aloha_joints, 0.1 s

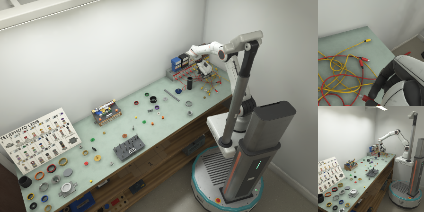R joints -12 35 87 -47 87 129, 654 29 909, 27 8 -96, -63 -74 -24, 0, tips 25 53 154, 27 78 156, 9 64 89, -14 60 80, -31 59 73. Torso joints 515. Base. Camera -741 688 2110, 69 -11 -72, -23 -97 -7
[-0.202, 0.606, 1.524, -0.813, 1.522, 2.252, 0.00, 0.025, 0.053, 0.154, 0.027, 0.078, 0.156, 0.009, 0.064, 0.089, -0.014, 0.060, 0.080, -0.031, 0.059, 0.073, 0.515, 0.000, 0.000, 0.000]

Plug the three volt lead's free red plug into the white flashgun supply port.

[-0.200, 0.544, 1.581, -0.837, 1.361, 2.109, 0.00, 0.026, 0.062, 0.150, 0.028, 0.070, 0.152, 0.009, 0.064, 0.089, -0.014, 0.060, 0.080, -0.030, 0.059, 0.073, 0.515, 0.000, 0.000, 0.000]
